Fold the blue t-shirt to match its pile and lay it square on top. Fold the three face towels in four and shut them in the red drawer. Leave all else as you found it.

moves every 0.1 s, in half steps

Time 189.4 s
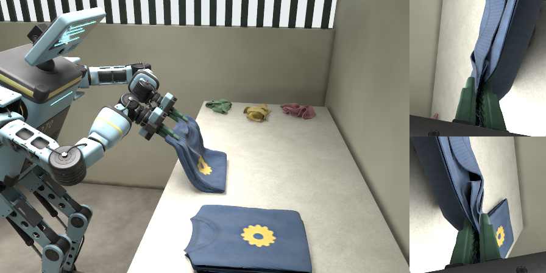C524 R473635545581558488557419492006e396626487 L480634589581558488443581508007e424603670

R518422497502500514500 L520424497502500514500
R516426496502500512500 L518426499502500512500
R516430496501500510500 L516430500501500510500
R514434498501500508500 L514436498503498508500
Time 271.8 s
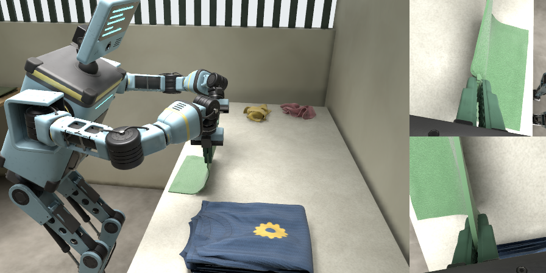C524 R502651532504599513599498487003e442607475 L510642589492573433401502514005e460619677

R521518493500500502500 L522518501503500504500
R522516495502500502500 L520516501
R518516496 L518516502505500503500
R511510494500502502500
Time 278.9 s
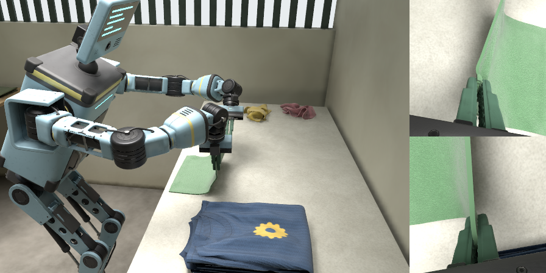C524 R509657531506599513599496487003e444609478 L524648587491573433401501514005e465618664

R499512496498500488500 L495510507501500490500e493500525
R495514497498502484500 L493514507500500488500
R495514497498502482500 L493512507500500486500
R494516497498500482500 L489516508500500484500
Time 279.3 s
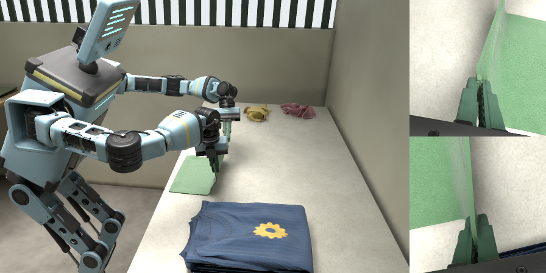C524 R508659531518598511598484487003e442609474 L522651587499573432402511514005e463620669

R494518497497500480500 L485518508500500482500
R492520499497500476500 L483520510497500480500
R488522500496500472500 L481522511497500476500
R484522498496502470500 L477522511498500474500
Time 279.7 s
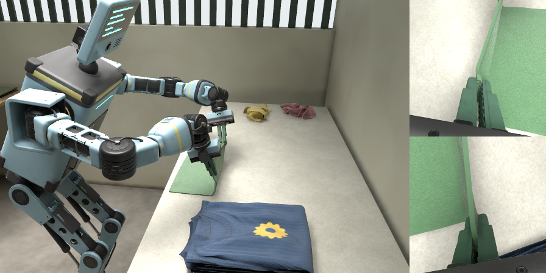C524 R506663532535593509593466488003e438612468 L518655588510571430404526513005e458624678

R482522498496502468500 L473524512498500472500
R476524501495500464500 L467526513496500470500
R470524502495500462500 L461528513496500470500
R464522503495500462500 L456528514498500470500
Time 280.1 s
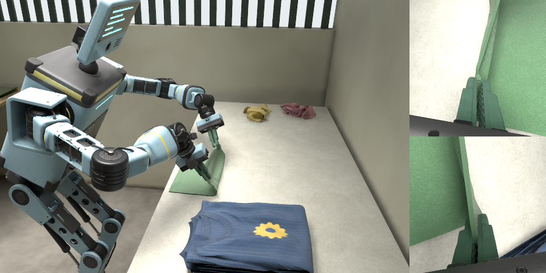C524 R501668533557582506582443490003e433617462 L510661590525565429412546512005e450628688

R460522503497500462500 L451526513498500470500e456508548
R456520504497500462500 L451526513496500468500e454508547
R454518506495500464500 L451524513496500470500
R456516506496500468500e481536495 L451522513496500474500
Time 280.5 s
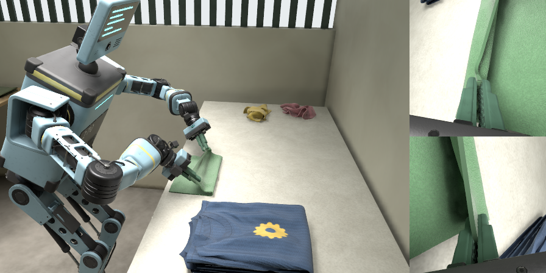C524 R492672534577564503564424492003e428625459 L500666592538557427424564510005e441631697

R460514505498500470500e483532496 L453520512497498476500
R462512505498500472500e484536498 L457518512497498478500
R462510505497500476500 L461514511497500480500
R464506505497502478500 L463512511498500484500
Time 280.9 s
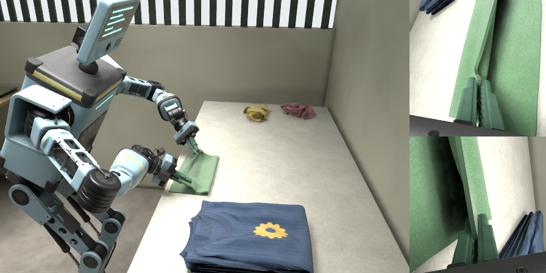C524 R484674536587549502549413494003e425632459 L490670594546549425435575509005e432636702

R468506502499502480500 L467512509498498486500
R472508502498500484500 L471512508500498486500
R474506502498500486500 L475508508500498488500
R476504503498500486500 L479508509499498490500
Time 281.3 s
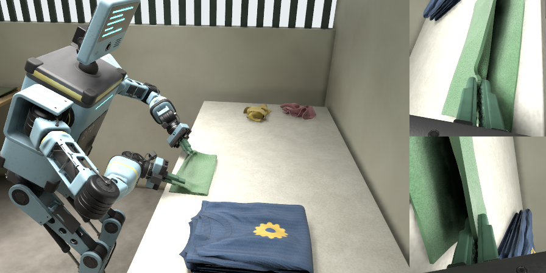C524 R479675536592540501540408495003e422638460 L485672594550544425441580508005e425640704

R478504503500500486500 L481508509499500490500
R486504502 L489506508
hold
R498500498 L503500504502498498500
